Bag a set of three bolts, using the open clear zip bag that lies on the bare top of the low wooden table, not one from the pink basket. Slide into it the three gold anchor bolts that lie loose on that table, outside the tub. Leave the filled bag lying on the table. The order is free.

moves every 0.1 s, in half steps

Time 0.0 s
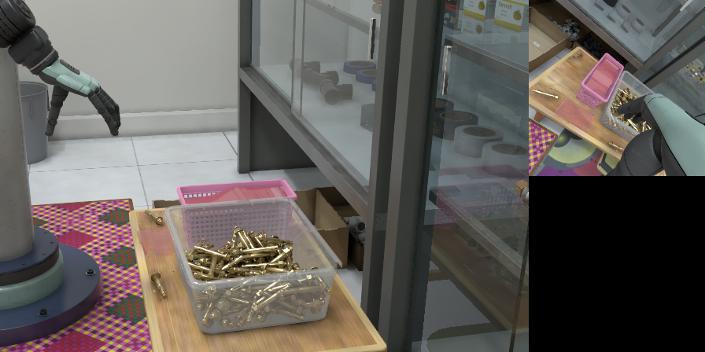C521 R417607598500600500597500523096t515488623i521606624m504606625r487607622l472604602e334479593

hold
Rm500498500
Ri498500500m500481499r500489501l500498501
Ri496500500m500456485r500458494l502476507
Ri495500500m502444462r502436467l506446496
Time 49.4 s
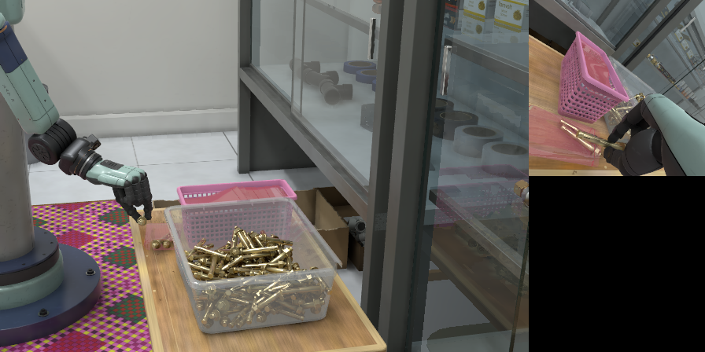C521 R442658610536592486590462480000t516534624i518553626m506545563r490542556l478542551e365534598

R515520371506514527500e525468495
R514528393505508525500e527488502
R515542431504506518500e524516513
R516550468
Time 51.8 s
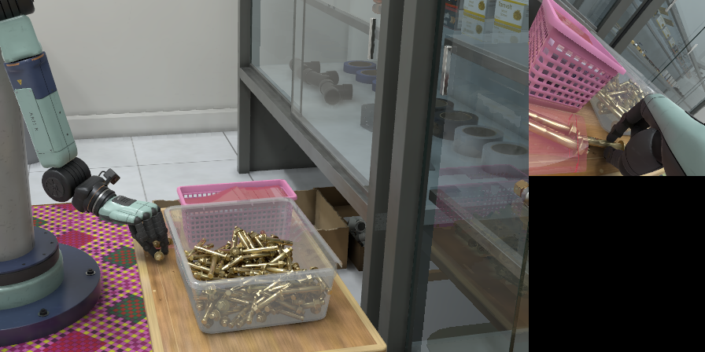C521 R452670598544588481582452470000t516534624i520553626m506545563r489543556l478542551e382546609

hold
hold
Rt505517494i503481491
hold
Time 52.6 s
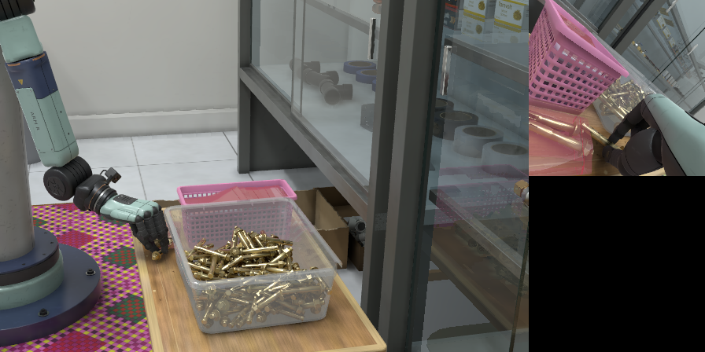C521 R452670600544588481583452470000t518534624i516553625m506545563r489543556l478542551e383546609

R502500512
R499500490
R496500470
R496500456
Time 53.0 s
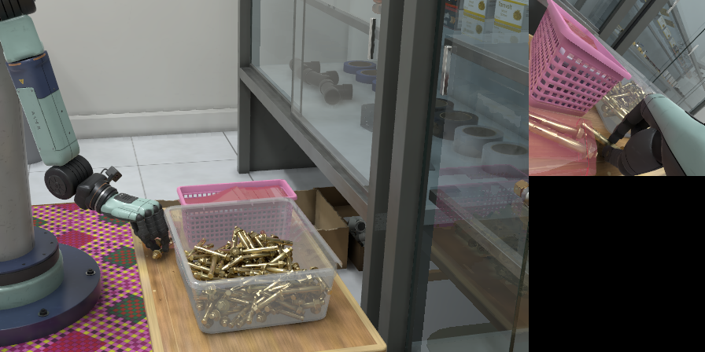C521 R452670600544588481583452470000t518534625i516553625m506545563r489543556l478542551e383546609

R492498455501500506500t499518494
R489498463504500514500
R482500470505500524500
R479500479508500531500
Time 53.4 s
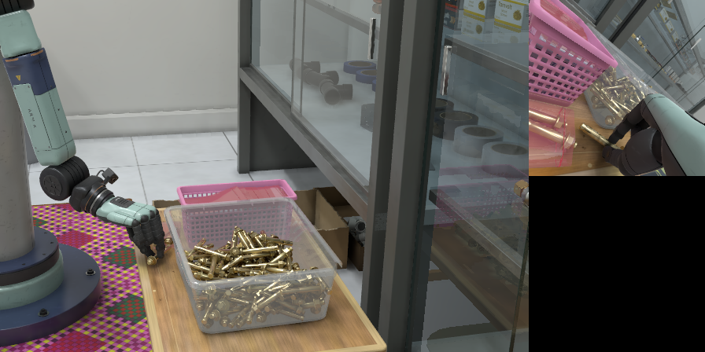C521 R450670594539590483585457469000t518533625i517552625m506545563r489543556l478542551e383543608

R478500489508500531500
R485500494
Rt499518494
R498500500501500504500
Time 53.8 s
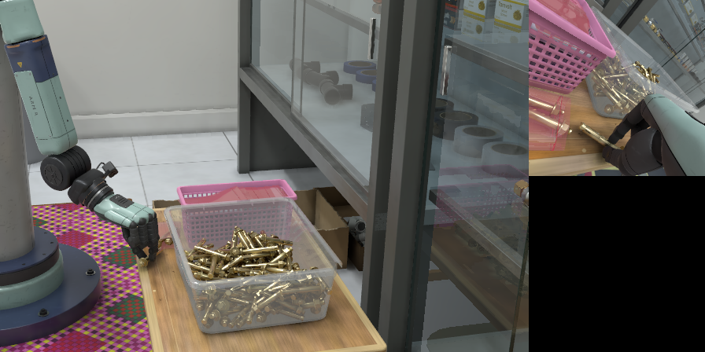C521 R447671592527595486590470468000t517533625i517552625m506545563r489543556l478542551e385537606

hold
hold
R507500507495496491500
R512500515487492480500
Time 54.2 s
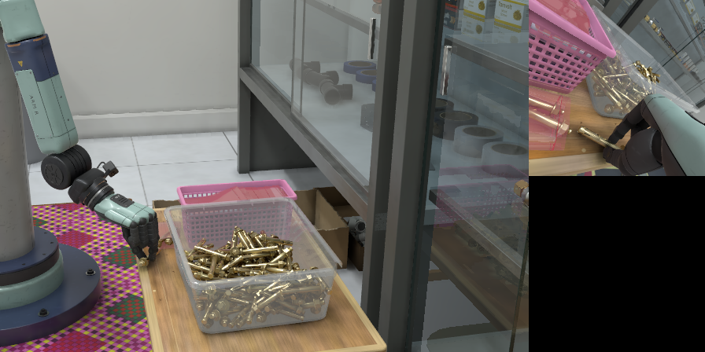C521 R447670592527595486590470469000t516533625i517552625m506545563r489543556l478542551e386537606

R515500522482490472500e480548513
R515500522482490472500
R513500522489492479500
R511500523494494489500
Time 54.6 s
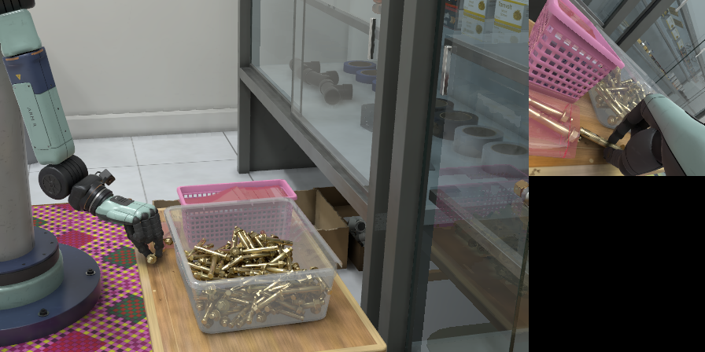C521 R450670596541589479586455477000t516533625i517552625m506545563r489543556l478542551e383544608

R507500523
R505500522
R503500520t500518493i504481491
R503500520
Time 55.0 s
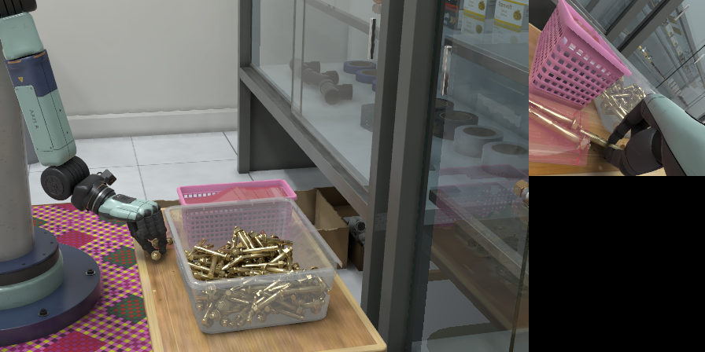C521 R451670599543588479586453479000t515533625i517552625m506545563r489543556l478542551e384545609

R503500520
R503500520
hold
hold
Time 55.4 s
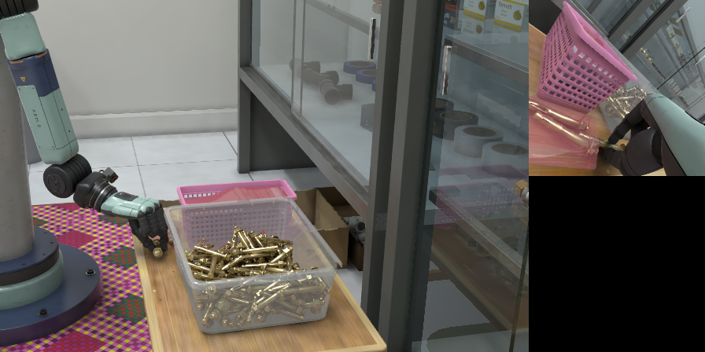C521 R452670602543588479586453478000t514533624i517552625m506545563r489543556l478542551e384545609

hold
R500500502
hold
hold
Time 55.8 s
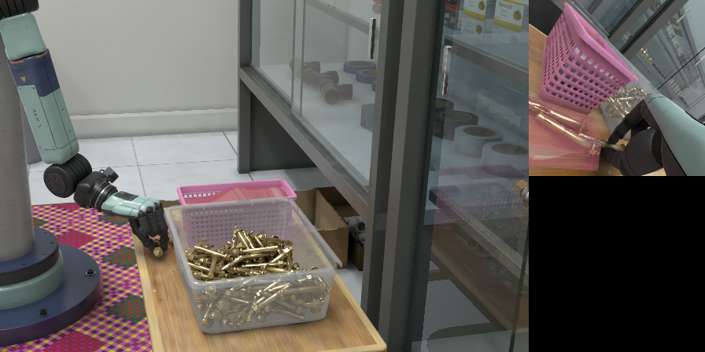C521 R452670603543588479586453478000t514533624i517552625m506545563r489543556l478542551e384545609

R501500508
R502500514
R503498520
R503498520
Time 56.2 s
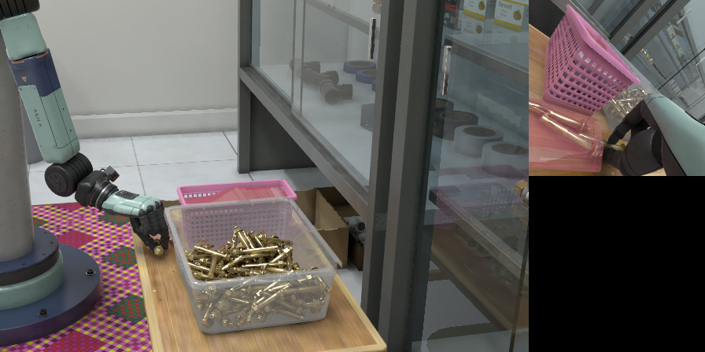C521 R452670604543588479586453478000t514533624i517552625m506545563r489543556l478542551e385545610

R502498516
hold
hold
hold
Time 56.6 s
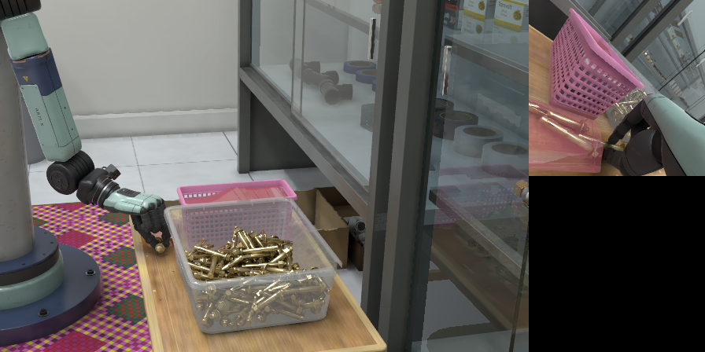C521 R452670606543588479586453478000t514533624i517552625m506545563r489543556l478542551e385545610

hold
R499500496502492502500t503519494i504482492
R499502494504484501500
R497500492505478505500
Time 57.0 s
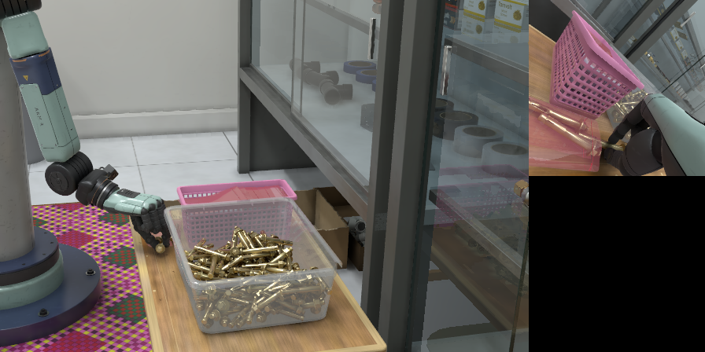C521 R452670606543588482587454482000t515533624i517552625m506545563r489543556l478542551e385544610

R495502495505478507500
R496500499503484510500
R497500504501490510500
R500500512501496508500
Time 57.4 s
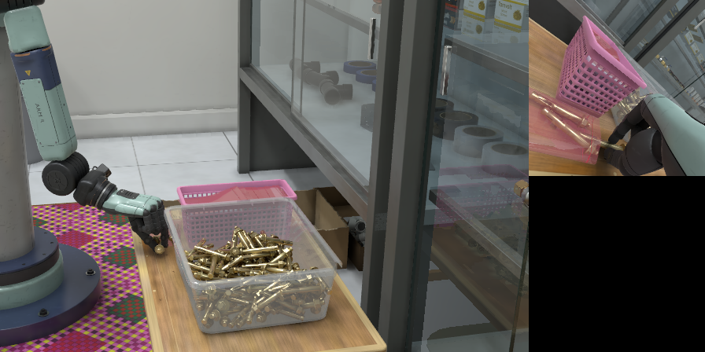C521 R452670606540591487590459489000t515533624i517552625m506545563r489543556l478542551e387542609

R500500514501498506500
R500500512501500504500
hold
hold
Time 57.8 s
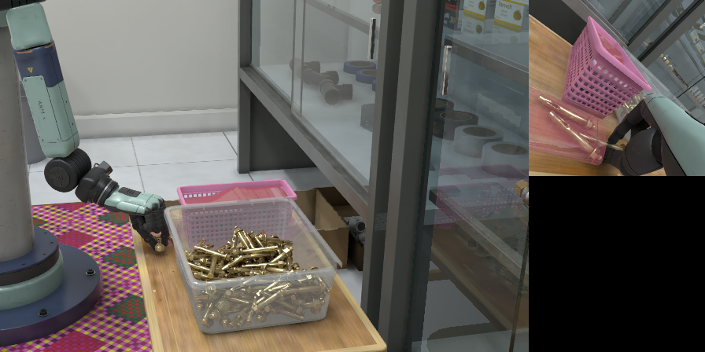C521 R451670608538592488591461490000t515533624i517552625m506545563r489543556l478542551e389540609

hold
hold
R506502499500496500500
R512504500502492500500t502514495i503486494
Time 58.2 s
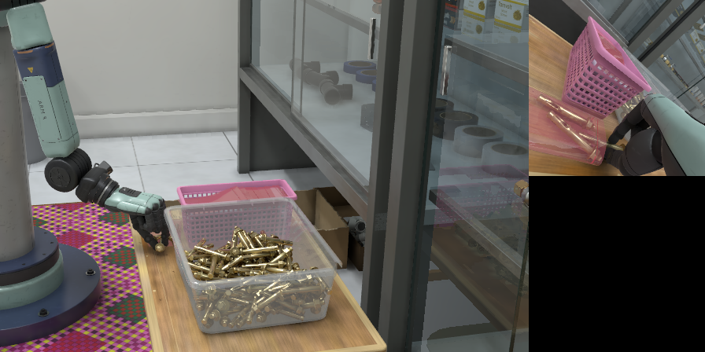C521 R452670608538592488591461490000t515533624i517552625m506545563r489543556l478542551e389540609

Rt501505499i501495499
Rt500499500i500501500
Rt500496500i498503499
Rt500494500i499504499
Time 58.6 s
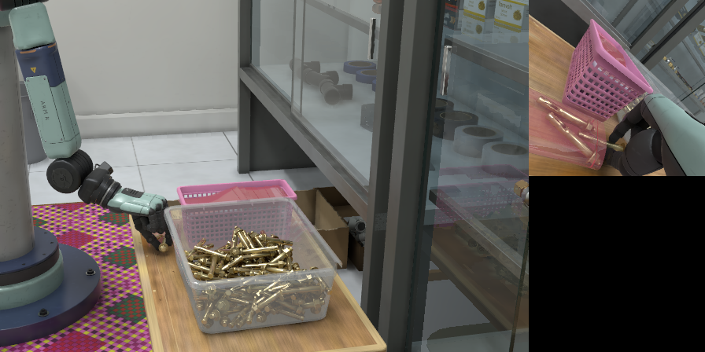C521 R453670608539592490592461492003t514532624i516555625m506545563r489543556l478542551e390540610

Ri499508499m500501503r500498504l501498503
Rt501494501i499508500m500499505r500499504l500499503
Rt501494501i499505500m500499508r500498507l500499504
Rt501494501l500499502
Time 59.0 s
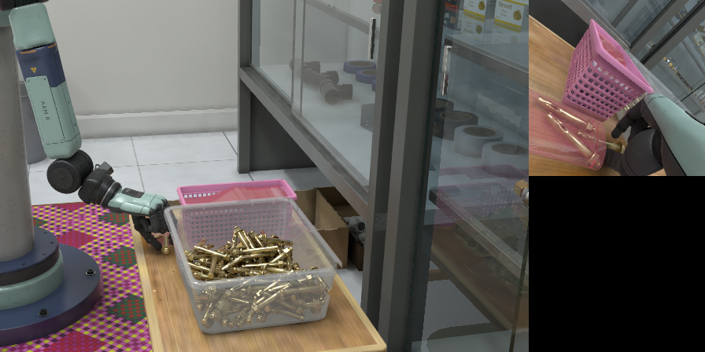C521 R453670608539592490592461492007t515531624i515563625m506544569r490541561l478541555e390540610

Rt501494501m500501504r500500504l501498504
Rt501493501m500500502r500500502
Rm500500502r500500502l501499503
Rt501493502r500500502
Rt501493502m500500502l501500502
hold
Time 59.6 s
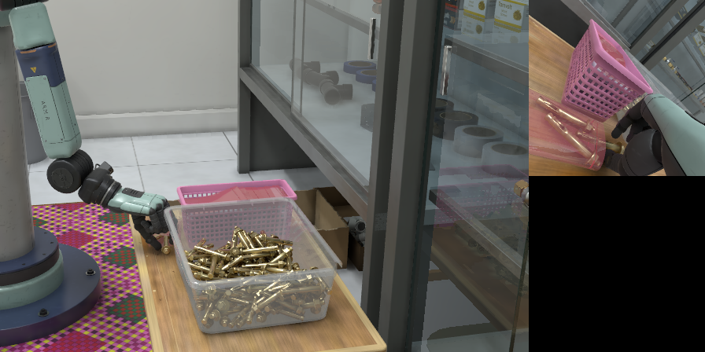C521 R453670608539592490592461492008t515530624i515562625m507544573r490541566l479539559e390540610

R498502500502502502500t501493502l500500501
R495490495512512500500t501492502
R492480489524524499500t500500501i500497500e473484477
R487476480538538495500t500505500i500497501
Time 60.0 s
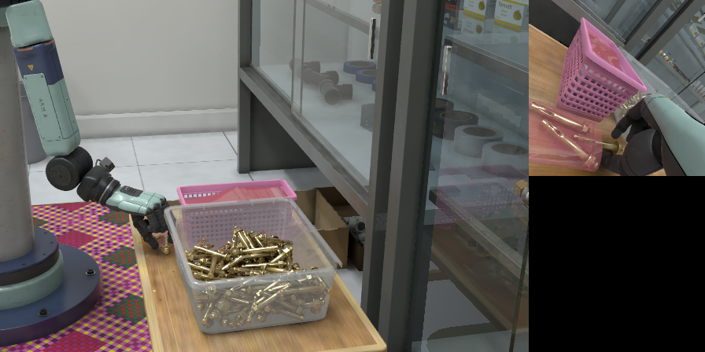C521 R452668607538592494591461483011t515526625i515561625m507544574r490541566l478539560e389539609

R486480474546546494500t499510499
R484488470552552493500t500509499i501496500
R484494468554554493500t500507500i501494500
R487498463554554493500t500505500i501494500
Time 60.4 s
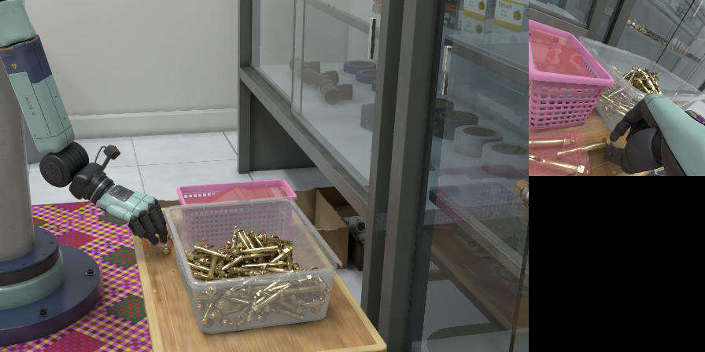C521 R450666603542590509579468447000t515537625i516556626m507544574r490541566l478539560e381538604

R495502460552550493500t500505500i501495500
R510508454546544494500t500504499i500495499
R524512450538536497500t501506498i501493498l501500499
R529518462526526498500t501512495i502487495m500500497r500500497l501501498
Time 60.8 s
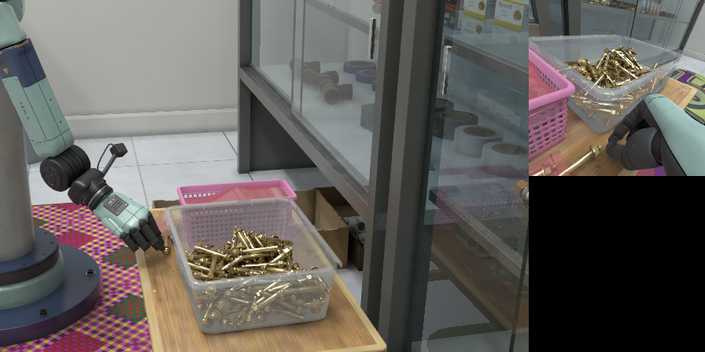C521 R452667596549585520562483424000t515541624i517552626m507544574r490541566l479539559e375540603

R527520476514516500500t501512496l501501497
R521526493506508499500t500504499i500496499m500500497r500500497
R516524502i500496499m500500497r500500497l500500498
R508520511t500503499i500496499m500500497r500500497l500500498
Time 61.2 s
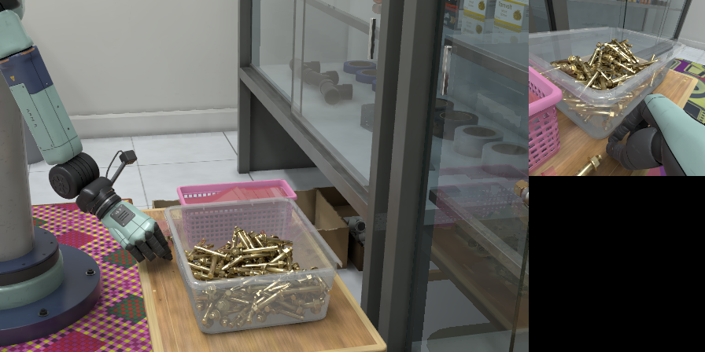C521 R455671594550584522558486420000t515541624i516552626m507544570r490541562l479540556e376545606

R501510520m500500497
R495504525i501496499r500501499l500501499e494504499
R494502531r500501499
R492502529502496500500
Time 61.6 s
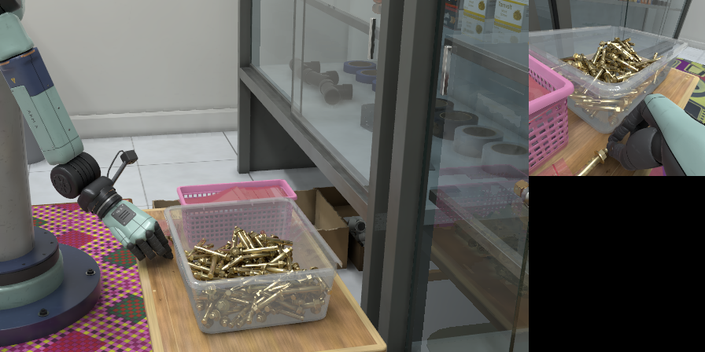C521 R455672598550584521558486420000t515542624i517553626m507544568r490541560l478540555e376546606

R494502529504492499500
R493504523512484496500
R497504521515476494500t500502499
R496504515521468493500
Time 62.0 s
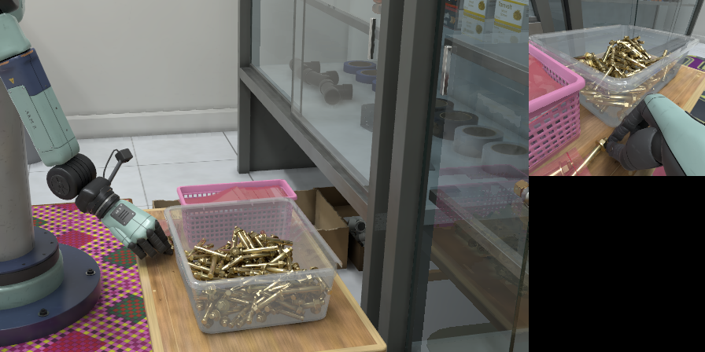C521 R454672602550581531564489424000t515541624i517552626m507544568r490541560l478540555e375546606

R494506517521466493500i501496499
R494504517520470495500t501509497i502490496m500500501
R494504519516478498500t502516493i503483492m500500499r500500499l501500499
R497502521t502517493i503481491m500500497r500501498l500501498
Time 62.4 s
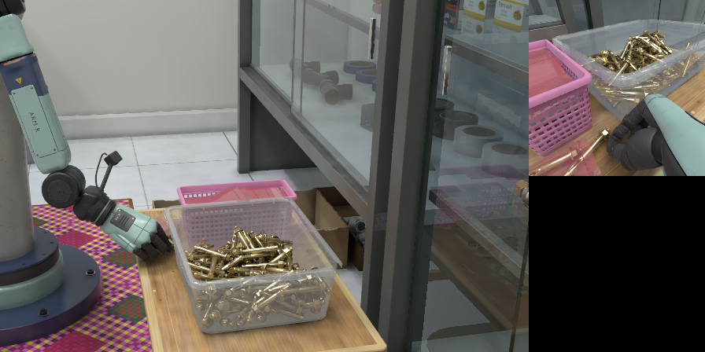C521 R453672605546576546576494435000t515542623i517552625m507544568r490541560l478541554e378547607

R496502519504494499500i503482492r500501497
Rm500500497l500501498
Rt502517494m500501498r500501498l500500498
Ri504481492m500501498
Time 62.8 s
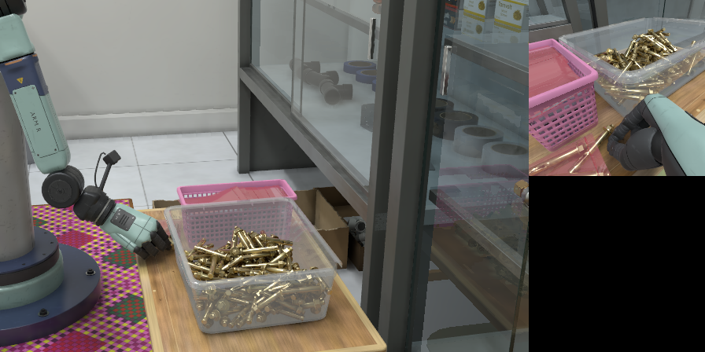C521 R453672607545575548577495436000t515543623i516552626m507544564r490543557l478542552e379547608

Rt501508497i502489496m500501497r500501498l500501498
Rt500501499i501496499m500501498
Rt500500499i501496499m500500501r500500501l501500501
Ri501496499m500499504r500499503l501499503
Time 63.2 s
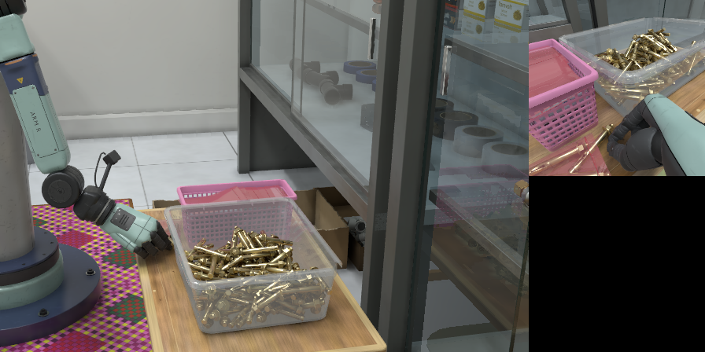C521 R453672607545575548577495436000t515542623i517553626m507545563r490543556l478542551e379546608

Rm500499505l501498503
Rt500501499r500499503l501499502
Rm500500502l500499502
hold
R498494498i501497499m500500501l500500501
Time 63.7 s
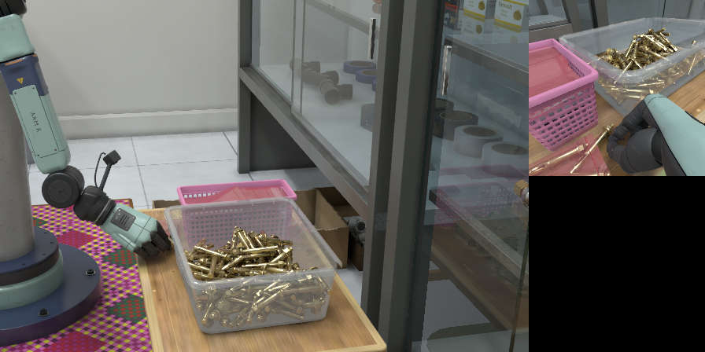C521 R453672607545575548577495436000t515541623i517553626m507544567r490542560l478540555e379547608

R495484495500502500500
R495476493500514502500t500500499i500499500m500500501r500499501
R497472490501536508500t500494501i499507501m500499503r500499503l500500502e468470470
R499476494504556512500t500486501i498518502m500500505r500498504l501499504e452478470
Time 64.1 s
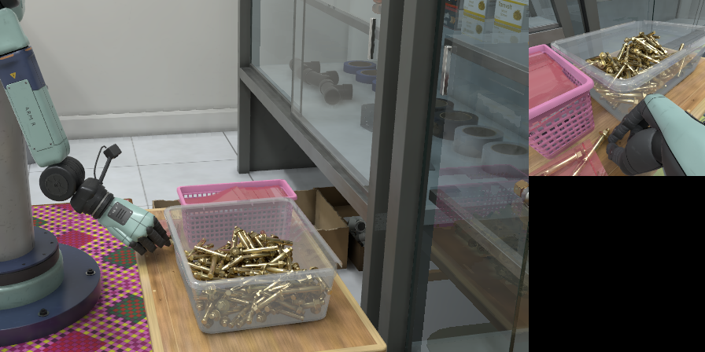C521 R453669606549576543569496428000t515538623i517555626m507544569r490541562l478540556e376543605

R502478500506566515500t500485501i498519501m500500506l500499504e465482479
R504484501506568515500i499511499r500499503l501499503
R510488503506572517500t500495500i499502498
R515496504505576520500l500500501
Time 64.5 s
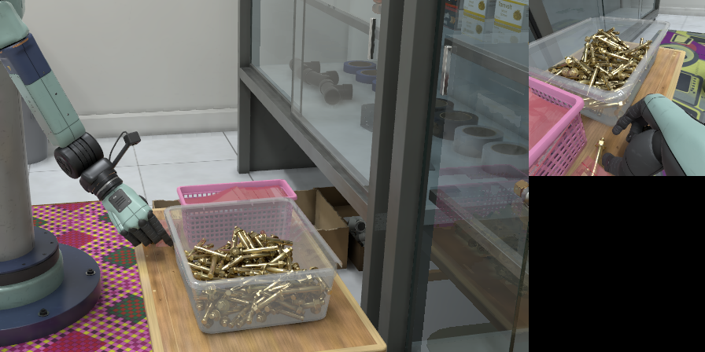C521 R454666605555579525536504407016t515525624i515569626m507544574r490540565l479539559e374540602

R519500507505582522500t500500501r500501501e600484537
R521506509505580522500e616484551
R524508511504566518500t500501500e610486556
R523510509502548514500
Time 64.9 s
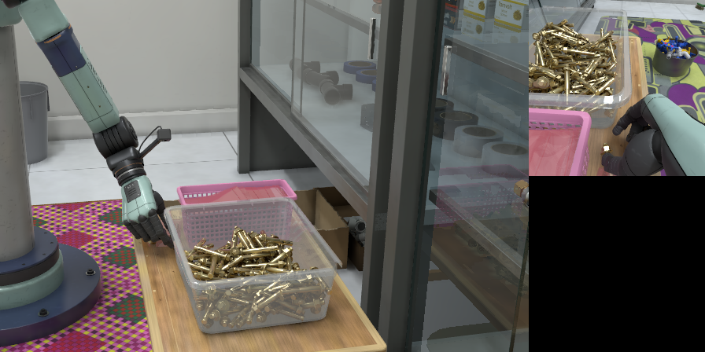C521 R457667606553585505495509401016t515525624i515568626m507544574r490540566l478539560e390538609

R519512506499528508500
R513516504
R506520503e517514520
R502520500500500500500e517508518
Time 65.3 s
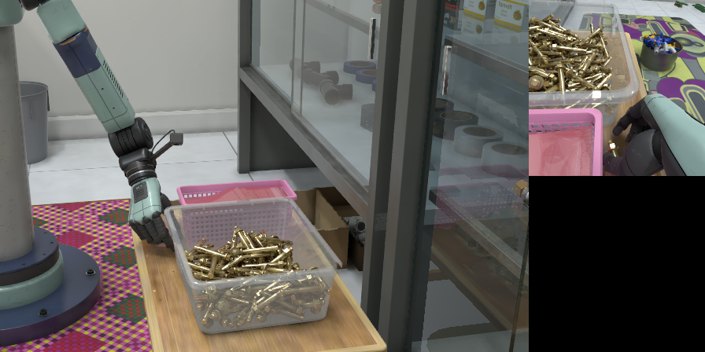C521 R459669607551586500486508401015t515526624i515568625m507544574r490540566l478539560e397539614

R497514492500494500500e515498510
R490508487500488500500e510488501
R484502484500482500500
R480502485500480500500t500501500
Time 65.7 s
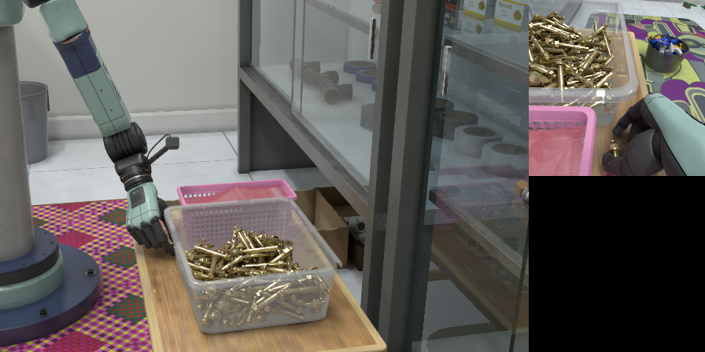C521 R458671605551586504493509401015t515526624i515568625m507544574r490540566l478539560e399538615

R476500485500478500500i500499500
R478500487500478500500
R481500491500482500500
R485500494500486500500
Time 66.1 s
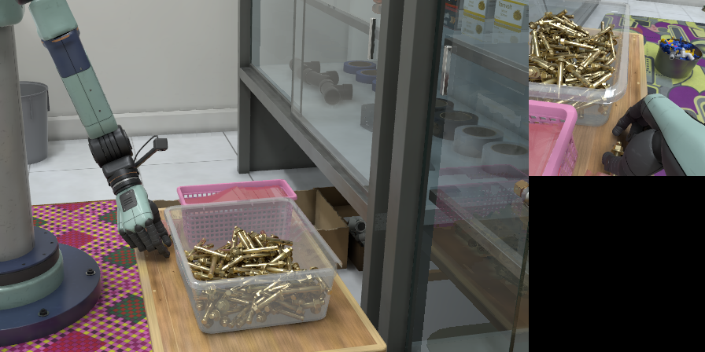C521 R454671603550586509504509400014t515526624i515567626m507544574r490540566l478539560e396537612

hold
hold
hold
hold
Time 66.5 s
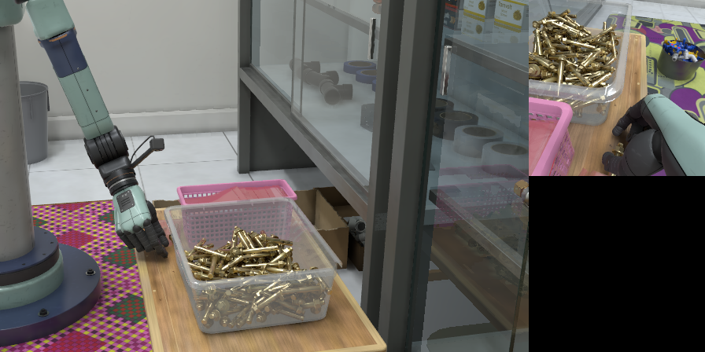C521 R453671603550586510506508401014t515526624i515567626m507544574r490540566l478539560e395536611

hold
R502490498500498500500t500504500i500495500
R501478496498494500500
R499474492490476497500i500494500
